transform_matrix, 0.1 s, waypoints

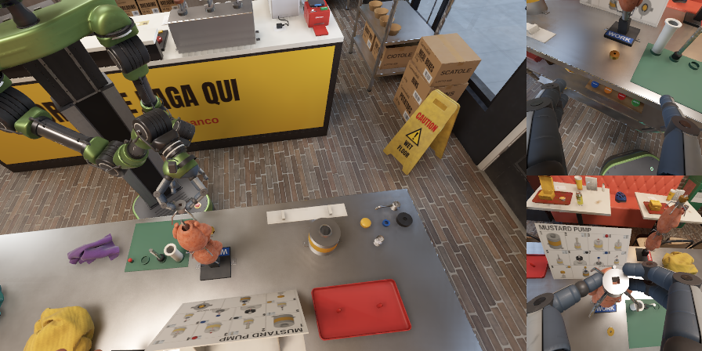R 768 24 1226, 59 -57 -57, -58 -79 20, 25, tips 0 -21 130, 12 19 130, -12 22 131. L 466 120 912, 76 -21 -61, -26 -97 1, 126, tips 0 75 145, 12 -74 146, -12 -74 146. Base. Camera 1184 22 1830, -47 32 -82, 65 75 -8
right matrix: 0.563 -0.578 0.590 0.768 -0.212 -0.791 -0.573 0.024 0.799 0.197 -0.568 1.226; gripper: 0.025; thumb: 0.000 -0.021 0.130; index: 0.012 0.019 0.130; middle: -0.012 0.022 0.131
left matrix: 0.592 -0.258 0.763 0.466 -0.151 -0.966 -0.209 0.120 0.791 0.008 -0.611 0.912; gripper: 0.126; thumb: 0.000 0.075 0.145; index: 0.012 -0.074 0.146; middle: -0.012 -0.074 0.146
base: 0.000 0.000 0.000

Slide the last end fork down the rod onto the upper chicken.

right matrix: 0.564 -0.571 0.597 0.790 -0.208 -0.797 -0.567 0.001 0.799 0.195 -0.568 1.222; gripper: 0.023; thumb: 0.000 -0.020 0.129; middle: -0.012 0.020 0.130
left matrix: 0.589 -0.259 0.766 0.466 -0.157 -0.966 -0.206 0.119 0.793 0.001 -0.609 0.913
